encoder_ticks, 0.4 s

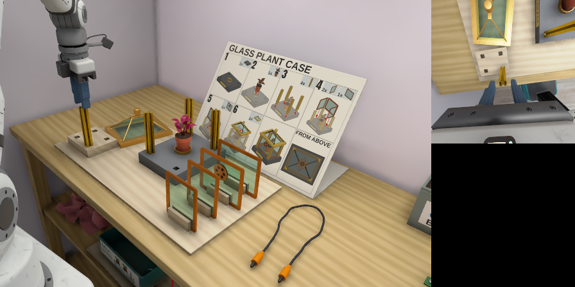R joints -38 30 97 0 53 51, 494 340 171, 0 0 -100, -22 -98 0, 34. Torso joints 449. Camera -45 -438 563, 73 47 -50, 56 -83 4
1615,2391,3149,2049,2652,2624,34,449

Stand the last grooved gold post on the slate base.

1615,2427,3169,2048,2598,2624,34,449
